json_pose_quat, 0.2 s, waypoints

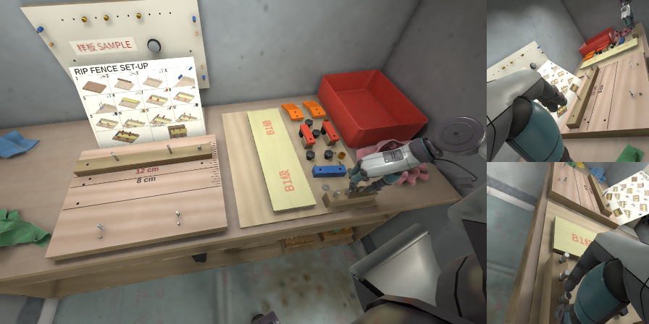R 261 -507 86, 0 0 -100, 61 80 0, 12, tips 22 35 153, 23 81 155, 9 54 93. L 635 512 240, 9 -33 -94, -22 91 -35, 119, tips 21 14 152, 30 -130 154, 6 -130 154. Base. Head -27 54. Camera 142 -34 656, 53 -27 -81, -46 -89 0
{"right": {"position": [0.261, -0.507, 0.086], "rotation": [0.000, 0.320, 0.947, 0.000], "gripper": 0.012, "thumb": [0.022, 0.035, 0.153], "index": [0.023, 0.081, 0.155], "middle": [0.009, 0.054, 0.093]}, "left": {"position": [0.635, 0.512, 0.240], "rotation": [0.023, -0.117, 0.978, -0.174], "gripper": 0.119, "thumb": [0.021, 0.014, 0.152], "index": [0.030, -0.130, 0.154], "middle": [0.006, -0.130, 0.154]}, "base": [0.000, 0.000, 0.000], "head": [-0.478, 0.937]}

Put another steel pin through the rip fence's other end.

{"right": {"position": [0.261, -0.506, 0.087], "gripper": 0.005, "thumb": [0.022, 0.040, 0.153], "index": [0.024, 0.075, 0.155]}, "left": {"position": [0.635, 0.512, 0.241]}, "head": [-0.477, 0.937]}
